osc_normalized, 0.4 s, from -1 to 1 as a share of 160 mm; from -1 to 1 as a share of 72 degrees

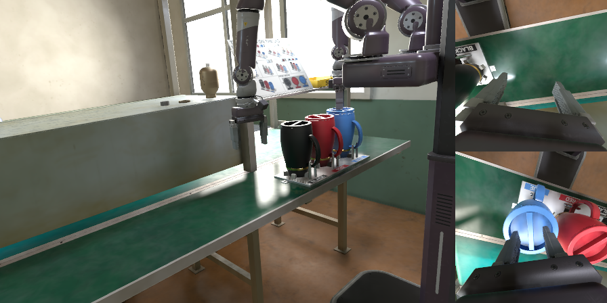R 348 -164 988, 0 0 -100, -45 89 0, 47. L 345 388 945, 0 0 -100, 34 94 0, 94. Base. Camera -418 1100 1197, 75 -61 -25, -64 -76 -9

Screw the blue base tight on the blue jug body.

[0.001, -0.002, 0.003, 0.002, 0.000, 0.622, -0.01, 0.000, 0.000, 0.000, 0.000, 0.000, 0.000, -0.99, 0.000, 0.000, 0.000]
